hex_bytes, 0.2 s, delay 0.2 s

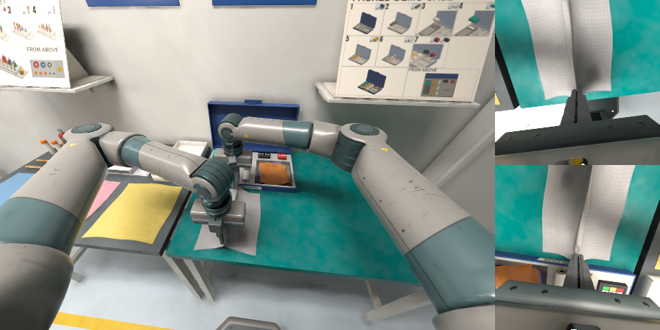R -48 504 465, 0 100 0, -100 0 9, 2. L -69 504 243, 0 100 0, 100 0 -9, 2. Base. Head 6 40. Camera 553, 0 65 76, 100 0 0

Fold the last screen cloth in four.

80A793750800800800FFF7F586A746800800800FFF800800800800800
